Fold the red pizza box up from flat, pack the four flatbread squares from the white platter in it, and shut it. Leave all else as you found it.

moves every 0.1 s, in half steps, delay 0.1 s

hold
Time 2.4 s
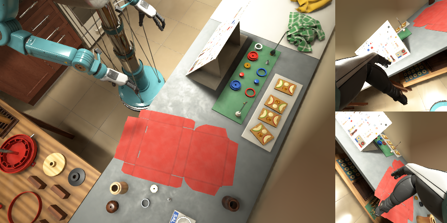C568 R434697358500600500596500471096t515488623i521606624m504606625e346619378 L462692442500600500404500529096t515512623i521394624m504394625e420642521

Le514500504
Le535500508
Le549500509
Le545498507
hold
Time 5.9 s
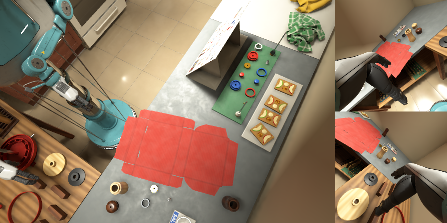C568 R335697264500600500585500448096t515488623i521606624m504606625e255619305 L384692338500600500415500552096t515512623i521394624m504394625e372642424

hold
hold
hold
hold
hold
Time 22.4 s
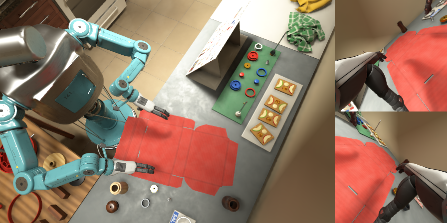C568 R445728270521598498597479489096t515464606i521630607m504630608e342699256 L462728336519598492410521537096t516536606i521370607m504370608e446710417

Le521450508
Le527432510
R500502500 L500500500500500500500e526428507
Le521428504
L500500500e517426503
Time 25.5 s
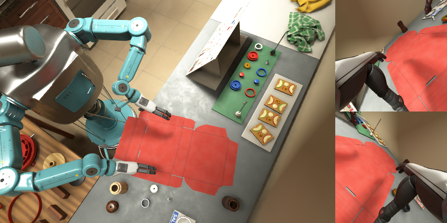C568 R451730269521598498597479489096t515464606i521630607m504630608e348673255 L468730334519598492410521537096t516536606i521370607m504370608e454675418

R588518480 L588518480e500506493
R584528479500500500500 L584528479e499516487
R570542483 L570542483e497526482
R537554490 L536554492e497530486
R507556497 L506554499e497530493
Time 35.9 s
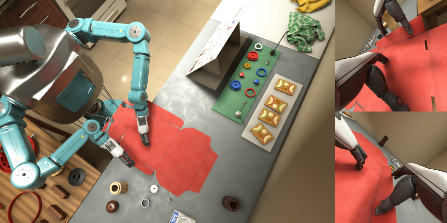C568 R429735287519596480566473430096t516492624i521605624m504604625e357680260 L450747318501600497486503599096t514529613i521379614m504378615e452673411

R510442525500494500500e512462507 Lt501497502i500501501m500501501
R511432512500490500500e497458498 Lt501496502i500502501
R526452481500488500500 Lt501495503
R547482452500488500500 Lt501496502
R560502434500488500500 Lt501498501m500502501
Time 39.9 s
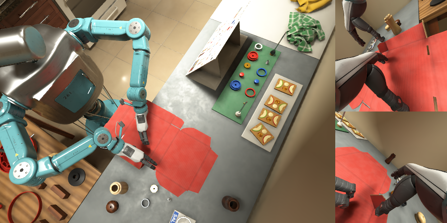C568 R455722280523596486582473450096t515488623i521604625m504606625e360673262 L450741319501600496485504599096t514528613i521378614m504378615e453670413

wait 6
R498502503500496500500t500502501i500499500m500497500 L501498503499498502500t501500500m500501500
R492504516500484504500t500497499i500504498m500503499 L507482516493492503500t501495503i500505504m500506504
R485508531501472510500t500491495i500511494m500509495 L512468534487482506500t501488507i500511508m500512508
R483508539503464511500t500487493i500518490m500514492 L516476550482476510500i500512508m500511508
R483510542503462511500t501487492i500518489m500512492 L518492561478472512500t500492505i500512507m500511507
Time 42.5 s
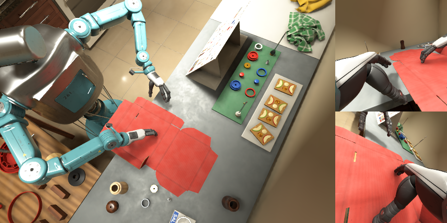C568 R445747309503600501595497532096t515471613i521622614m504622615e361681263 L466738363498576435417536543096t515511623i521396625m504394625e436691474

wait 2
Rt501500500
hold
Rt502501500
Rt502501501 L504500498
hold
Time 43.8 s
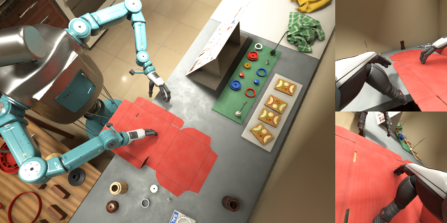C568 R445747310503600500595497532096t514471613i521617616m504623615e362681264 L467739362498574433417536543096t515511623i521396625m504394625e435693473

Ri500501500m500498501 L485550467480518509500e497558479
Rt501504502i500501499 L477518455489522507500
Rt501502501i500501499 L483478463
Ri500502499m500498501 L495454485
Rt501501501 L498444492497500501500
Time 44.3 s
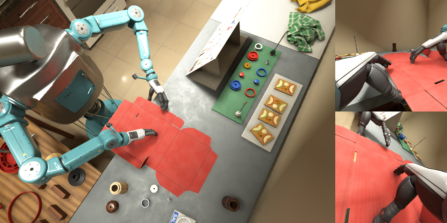C568 R445747310502600500595498532096t514471613i521619615m504623614e362681263 L462743355485566426421537549096t511513622i521396625m504394625e437698469

L500444486496500502500t505499501
L490454470507494497500t506498501
Rm500499501 L482466458521488489500t507497502
L477476450531486484500t508495502e547458437
L475486449533486481500t508494503e546468423
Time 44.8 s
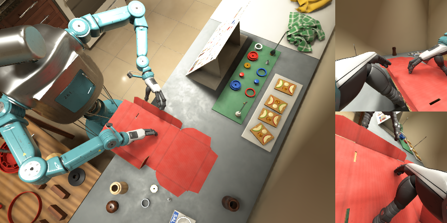C568 R445747310502600500595498532096t514471613i521621615m504623614e362681263 L460731348492571431421538548096t511516621i521396625m504394625e444689462

L476498452532486482500t509493503e541482417
L477508455530486483500t509492503e534494413
L482514465522488488500t508491503e524502425
L485516474515490491500t508491503e515506443
L492516483510492492500e509506459
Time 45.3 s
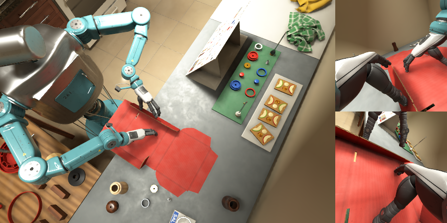C568 R445747310502600500595498532096t514471613i521621615m504623614e362681264 L455732339510587451421537549096t516511623i521396625m504394625e451687444

L493512489508494495500
L499508497506494499500
L506504509503494499500
L516494524503492499500t506496501
L523486535507488500500
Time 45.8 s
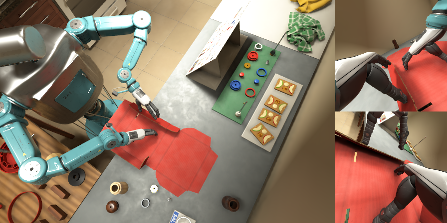C568 R445747310503600500595497532096t514471613i521621615m504623615e362681263 L455732340513589456420536549096t518509624i521396625m504394625e452685443

L524488548514480500500t501498500
L520498558522470499500t500500499
L513506562525466497500t499502499e504482493
L503510563527468498500t498504499
L481514561528472496500t496504500
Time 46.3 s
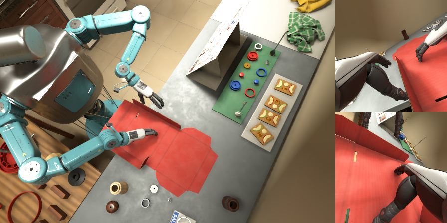C568 R445747310503600500595497532096t514471613i521621615m504623615e362681263 L459731354521594474412530536096t519508624i521396625m504394625e452681444

L458518552527476495500t496503500
L448518515519484496500
L453514473511492497500t499501500
L463508442e504510403
L476504428502500501500e498504409
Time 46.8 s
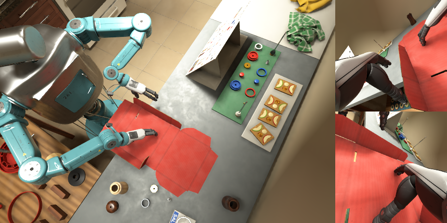C568 R445747310503600500595497532096t514471613i521621615m504623615e362681263 L449734359527596492408528527096t515512623i521396625m504394625e454684427

L493502420e495502421
L513504416e492502431
L541502431t502498501e496496462
L565500456t502498501e500492496
L570506487
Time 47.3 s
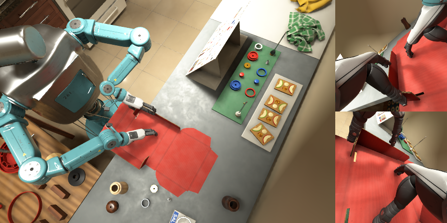C568 R445747309503600500595498532096t514471613i521621615m504623615e362681263 L452734340526596493408527527096t514513623i521396625m504394625e453683413

L562512511t502497501
L544514520
L528514520
L517514518
L512512515
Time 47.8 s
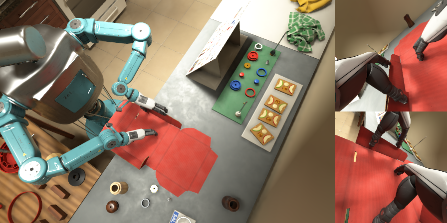C568 R445747310503600500595497532096t514471613i521621615m504623615e362681263 L464736343526596492408527527096t517511623i521396625m504394625e454684422

L503502502t499499500
L492490490t498499500
L482474479t497500500
L475460475e499476471
L479444480500506500500e500464481
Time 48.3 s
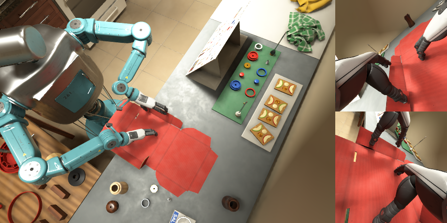C568 R445747310503600500595498532096t514471613i521621615m504623615e362681263 L462733341526596492408527527096t516511623i521396625m504394625e454682419

L492432486500510500500t500501500e502458501
L526450485500512500500
L560478479500512500500
L584500475500512500500
L594508474500512500500
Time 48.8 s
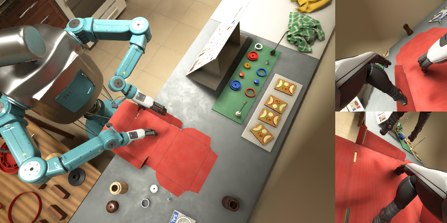C568 R445747310503600500595498532096t514471613i521621615m504623615e362681263 L468722337525596490411527535096t515512623i521396625m504394625e454676421

L600510473499512497500e500502507
L605506472499514497500e500498500
L610498468498516499500e499498490
L612496469498516499500e498502480
L601518474498512499500e496512472
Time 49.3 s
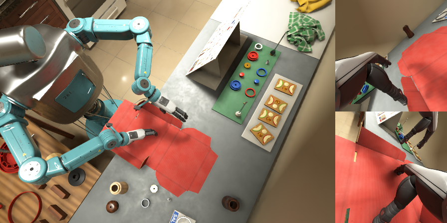C568 R445747310503600500595498532096t514471613i521621615m504623615e362681263 L495722329524596487416528546096t515512623i521396625m504394625e454676419

L584548479500508500500e495526464
L548566476e492534460
L511564467500500500500e490532456
L478540456
L460512447500500500500
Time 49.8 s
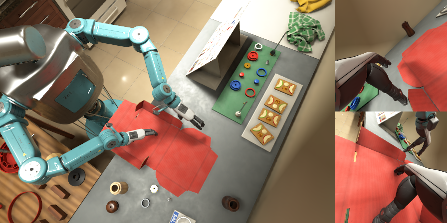C568 R445747310503600500595497532096t514471613i521621615m504623615e362681263 L508734322523596486418527550096t514512623i521396625m504394625e452683409

L445500444
L434504451t502501500
L423504475
L421502505t503501500e506494520
L439502537e513492546
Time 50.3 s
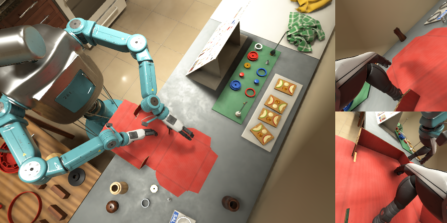C568 R445747309503600500595497532096t514471613i521621615m504623615e362680263 L491734312524596486418528551096t514510624i521396625m504394625e451683405

L461506558t502502500e515496559
L487514558t501503499
L505518545t500503499
L512520534t499503499
L513516525
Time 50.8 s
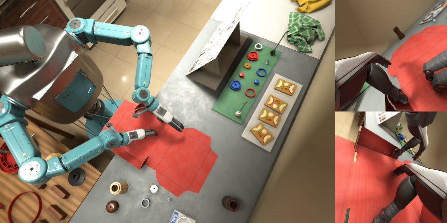C568 R445747310503600500595497532096t514471613i521621615m504623615e362681263 L485736325524596485418528550096t518512623i521396625m504394625e453684418

L506500502t497501500
L499484478t495501500
R498508496 L491462469t495500500
R498492496 L488448474e500468481
R497474498 L484440488t499499500e501462491
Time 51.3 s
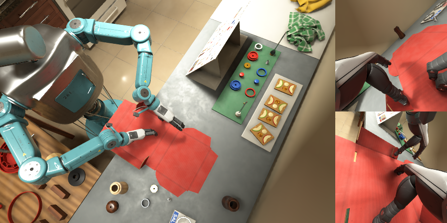C568 R445747309502600500595498532096t515471613i521621615m504623615e361680263 L484732323523596486418527550096t515513623i521396625m504394625e453681415

R498460499502500497500t500500499i500501499 L485438498t501499501
R500468500t500500499 L489458503
hold
hold
hold
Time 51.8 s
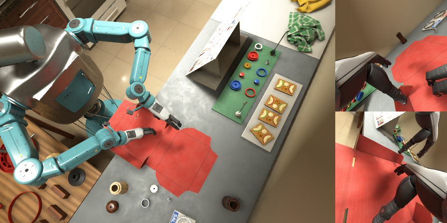C568 R444741309503600501595497532096t515471613i521622614m504622615e360678262 L482722322523596486418527550096t515511623i521396625m504394625e453676415

Rt500499500
R500500500 L500500500
Rt500500501
R500498500t500499500i500499501m500498502 L499500502
R501476503500502500500t500505503i500494505m500492505 L488498526492500502500
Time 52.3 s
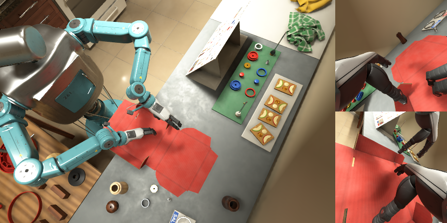C568 R444741309503600501595496532096t515471614i521622614m504622615e360678262 L482721322523596486418527550096t515512623i521396625m504394625e453676415

R502450504501502498500t500511506i500489508m500487508 L474496557483498504500
R495444492498494503500t500512507i500488508m500487508 L465496582476498504500
R485458474494482510500i500487507m500489505 L460496590473498505500
R480474464491474514500i500492504m500495503 L456496595472498504500e484516622
R478488463491472514500t500504502i500495502m500497501 L458494597472500504500e472512627
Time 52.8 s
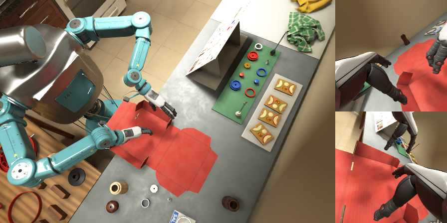C568 R442730306499600499592501539096t515483621i521608623m504607625e358672261 L474720339521593469417534544096t515512623i521396625m504394625e453680441

R478496463491472514500t500505502 L454508589472498511500e464516617
R478500463491472514500t500504502 L447524573473498521500
R478502463490472515500i500502500m500501500 L446540551476498530500
R478502463490472515500t500506502i500496501m500497500 L451548533480498535500
R477508462491472514500t500501500i501500500m500499500 L451554526482498536500
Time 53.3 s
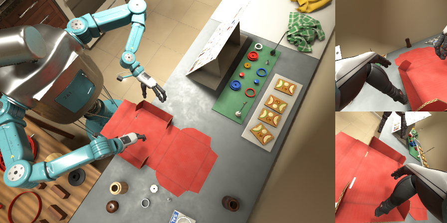C568 R436729296488599489578516560096t515488623i521605624m504605626e357672260 L460725357508585448411529534096t515512623i521396625m504394625e443685464

R475516461493472512500t500504501i500498501m500498500 L451558526481498533500
R480536468498482506500t500499500i500504499m500501500e492514495 L456562522481498519500
R488554481504494498500 L464564513483498501500
R496546491505502496500 L475546506490498494500
R498522496502502497500 L490518501496500495500
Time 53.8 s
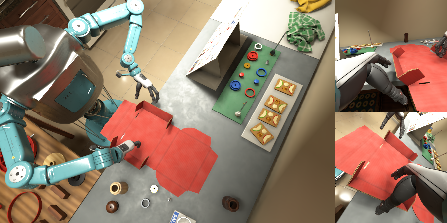C568 R431737288486598485567520571096t515490624i521604625m504604626e355677259 L448740361496576435406519529096t515512623i521396625m504394625e438693470

R500502500
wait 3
L500500500
hold
hold
R501504503 L493516493488506490500
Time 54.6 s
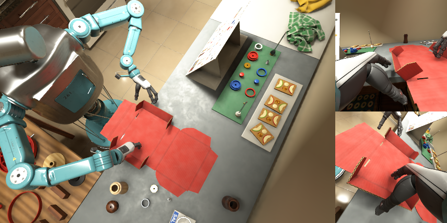C568 R431738288487598486568519571096t515490624i521604625m504604625e355677259 L448741361497575434406521528096t515512623i521396625m504394625e438694470

R502506508 L485532486478512479500
R510506518498500503500 L482534484479514480500
R516500527494500506500 L483522482484514485500e496526491
R519496531493500507500 L485512483489512491500
R519496531494500506500 L488506485493510496500
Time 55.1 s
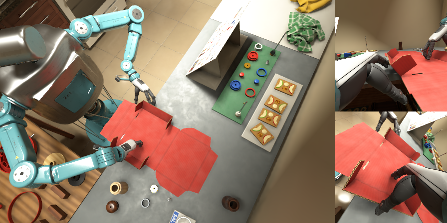C568 R433739292484597483567523570096t515488623i521604625m504604625e360676262 L444746357499565424414538533096t515512623i520396625m504394625e436701469

R519498531495500504500 L491504485495510497500i501499500
R516502527494500506500 L492506486496506495500
R510512514490500508500t501505502 L489508488495494492500
R502524501488500511500 L488504490497482493500
R498524496489500510500t501507502 L495494490504484509500i501502501
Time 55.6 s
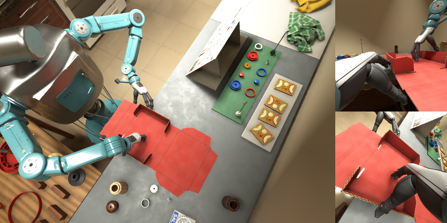C568 R437739298478595476566532568096t515486622i521604625m504604625e368675269 L442748354502561421416544532096t515512623i521392623m504394625e435707465

R494526494493500507500t500506502i500498501m500500501 L505480489510492525500
R495526492496500507500t500509503i500496501m500498501 L504468493516498531500i502503501
Rt500508503 L498460499519500533500
Rt500507502i500499500m499500501 L498458499522502533500t504499501e527442495
R493526493t500506502i500501500e510502506 L500462496524500534500t505498501
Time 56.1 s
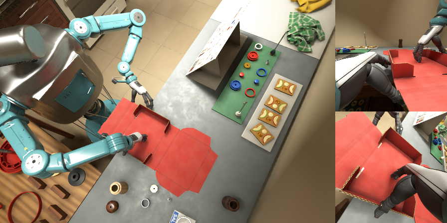C568 R437739298477594474565534568096t515485622i521601626m505603624e368675269 L441742354492569428407521530096t511513622i521396624m504394625e440698465

Rt500505502 L504468493524500537500t507499501
Ri500502500 L506472490524500537500t508499501
Rt500504501 L512472489524498534500t509500501i501499500
L514474485525498535500
L516474482526498533500t509501501
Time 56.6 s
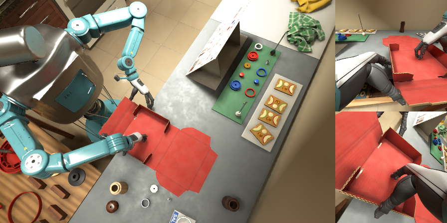C568 R437739298477594475565534568096t515485622i521600626m505602624e368674269 L442736353470577443406486530096t513511623i522395624m504394625e446687459

L519476481529500530500
Rt500505502 L524478477534502524500t508501500i500499499
Rt500504502 L525480471538502519500e528458418
Rm499502502 L527482468539504513500
L531484465539504510500
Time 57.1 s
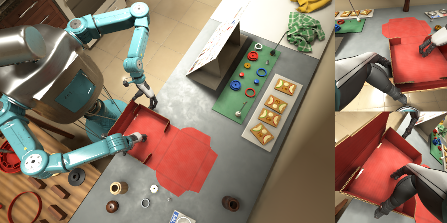C568 R437739298477594475565534568096t514484622i521599626m505602624e368674269 L447731350453581466412458522096t515511623i521398625m504394625e452678443

L533488466533502504500t507501500i501495498
L536492466523502498500t505501500i501494498
L536500469513504487500i501493498
L537506471506506480500t501498501
L534514476500506469500t500496502i501496499
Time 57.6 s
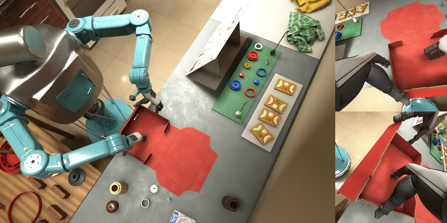C568 R437739298478594475565534568096t514485622i521600626m505602624e368674269 L456730343455588485411457516096t519516622i521394624m504394625e454674427

L527518479496504462500t500494502i501498499
L517522485498502458500t500491503
L505522489499500460500t499489504i501500500e499496478
R494524494 L498508496499496460500t498489504
L494494501498496458500t499489504
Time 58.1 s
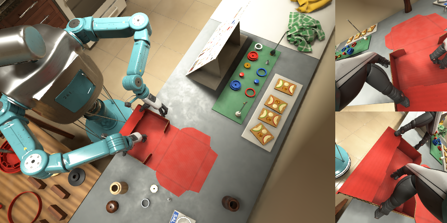C568 R437739298478594475565534568096t514485622i521600626m505602624e368674269 L461733339485598485402488518096t517516622i521395624m504394625e454673423

L492490497497506460500t499488503
L491496492497518467500i500499500
L492506486501528479500t499489503i499500500
Rt501506502m500501501 L496514483503536488500t499489503
L497516482505540492500t499490503e500498512
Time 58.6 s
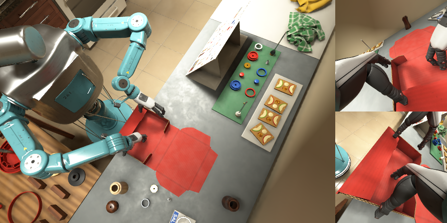C568 R437739298478594475565534568096t514485622i521600626m505602624e368674269 L459730337507598482406513532096t516512623i521394624m504394625e454672423

L496516483506540494500e500494512
L496518483507538500500e500494507
Rt501505502 L495524485511536509500t498496501
Rm499502502 L499528487518532516500t498498500
L499530490522526521500t498499500
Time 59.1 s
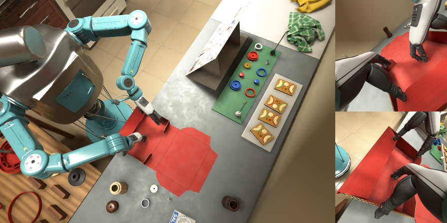C568 R437739298477594475565534568096t514484622i521600626m505602624e368674269 L457733332498599488422506562096t516506625i521394624m504394625e454670423

R494522494496500507500t501505502 L497532489523524524500t497501500
R494518494500500504500i500503499 L497534489523522524500t497502499
R494506494507500497500 L497538493525518525500t496503499
R493490493513502491500 L498538499526512523500t496504499
R493464489509502494500t501506502i500501500 L499526502518506513500t496504499
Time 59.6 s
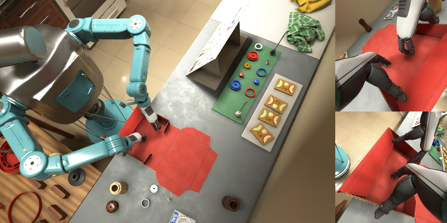C568 R437739297480596478566529569096t514486622i521601626m504604626e365675266 L455739330476596512436475573096t516509624i521394624m504395625e453671414

R492446486502500501500t501508502i500498500m500498500 Lt497502499
R495462490498500503500t500511503i500495501m500496500 L495520508502502504500
Rt500498500i500503499m500500499 L496520507m501498501
hold
Rm500503500 Lm501497501
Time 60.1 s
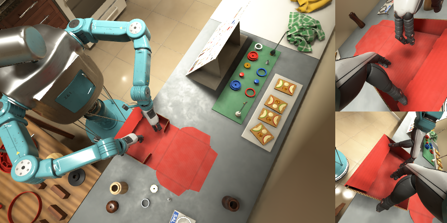C568 R435731295481596480567527569093t515493625i521601626m504602625e363672264 L456739330474595515438472573096t515513623i521394624m503396625e453671413

hold
Lt497499500m502496501
Lt497498500
R504502498
Lt495498500m502495500
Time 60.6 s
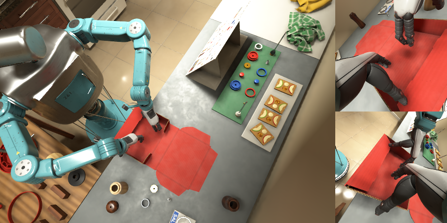C568 R435731295481596480567527569096t515490623i521604625m504605626e363672264 L456739330474595515438472573096t515513623i521394624m504396625e453671413

Lt497498500
Lt497498501m502494500
Lt496497501
hold
R503486499500502500500t500509501i500493501m500495500 Lt498497500m502494500
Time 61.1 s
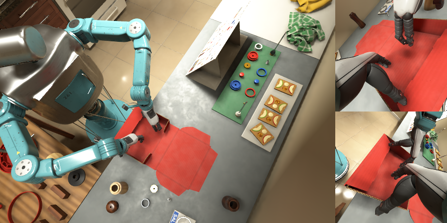C568 R435731295481596480567527569096t515489623i521604625m504605626e363672264 L456739330474595515438472573096t513512623i521394624m504396625e453671413

R503456499500504500500t500515501i500487501m500489500e499474502 Lm502493500
R501448503501514498500t500515501i500487500m500489500e492468497 Lt500498500
R493466512504528498500t500512500i500490500m500489500e480472490 Lt499497501
R489488517507536497500t500512500i500490500m500488500e478482486 Lt499497501
R491498518507538497500t500513500i500489500m500488500 Lt500497501
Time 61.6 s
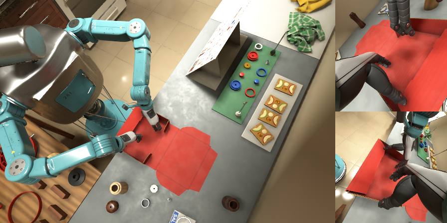C568 R434722297480597485576525560068t515507625i521588626m504591626e360666263 L456739330474595515438472573096t513512623i521394624m504395625e453671413

R491502518505538496500t500511500i500490500m500488500 Lm502492500
R490500515505536496500t500503500i500496500m500489500 Lt501497500
R490500515507536497500t500502500i500495500m500495500 Lm501492500
R490502515506536499500m500499499 Lt501497500m501492499
R492502516504538498500t501513498i500489498m500497499 Lt501499501i500501501m501495500
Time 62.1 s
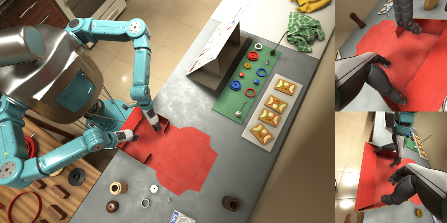C568 R431722302480598496593520532044t515517625i521576626m504576626e356663261 L456739330474596515438472573096t514511622i521394624m504395626e453671413

R493502515505538496500t500500499i500498500m500499500e491480499 Lt501494502i500506502m500501500
R490500515507536497500t501509499i500494499m500495500 Lt501487503i500510503m500504500
R490500515507536497500t499495501i501504501m500500501 Lt501482504i500511503m500505501
R490502515504538498500 Lt501488503i500504501m500503501
R489500517504538498500 Lt501497501i500498499m500501501
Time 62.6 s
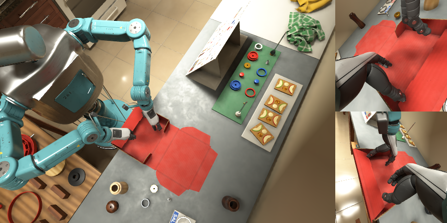C568 R428722307483598507599517500034t515523624i521571625m504573625e354659260 L456739330474595515438472573086t514502625i521405627m504397625e453671413

R488498519505536496500t500498500i500502500m500501500 Lt501503500i500494499
R489500517505536496500 Lt501506499i500494499m500499501
R489500517507538497500e508486510 Lt501507499i500495499
R489500517507538497500 Lt501507498i500497499
R488500519504536498500
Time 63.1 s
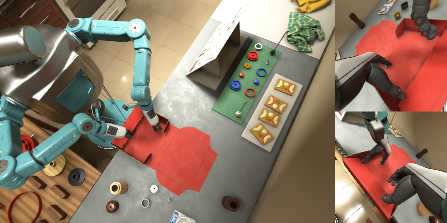C568 R426722312491598516594514468040t515519624i521574626m504575626e355656262 L456739330474596515438472574092t515504625i521398626m503397625e453671413

R488500519504538498500 Lt501504499m501498501
R488506519507538497500 Lt501504499i500497499
R487518520507540497500
R490536515504530498500 Lt500504499i500496499
R498554506500512500500e518524505
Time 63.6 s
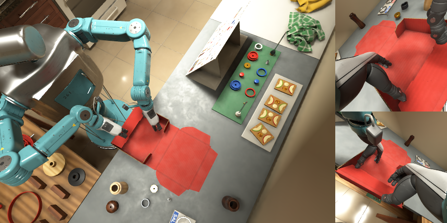C568 R422724317500598522578514439040t515519624i521574626m504575626e360658265 L456739330474596515438472573095t515507624i521398625m504397625e453671413

R502562497e513528501 Lm500498500
R502558497500498500500e508528498
R500542500
Lt500502499i500499500m501498501
Lm501497501
